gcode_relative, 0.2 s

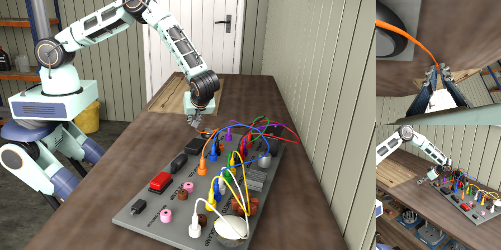R 529 -7 23, -16 71 -69, -98 -22 0, 10. Base. Camera 600 -1015 446, -8 91 -40, 100 9 0

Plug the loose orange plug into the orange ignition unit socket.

G91 G1 X0.1 Y-1.2 Z12.5 A-1.4 B-0.2 C0.0 S0.0
